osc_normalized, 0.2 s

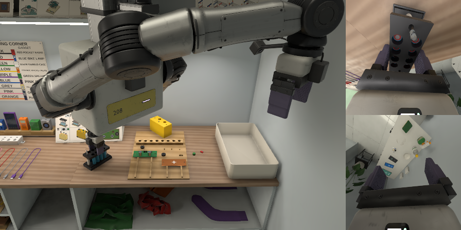R 579 32 723, 0 0 -100, 0 100 0, 94. L -381 78 87, 0 0 -100, 99 12 0, 59. Base. Camera 735 -486 944, -60 64 -47, 72 69 2

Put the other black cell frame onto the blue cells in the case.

[0.000, 0.000, 0.000, 0.000, 0.000, 0.000, -1.00, 0.000, 0.002, -0.034, 0.000, 0.000, 0.000, -0.05, 0.000, 0.000, 0.000]
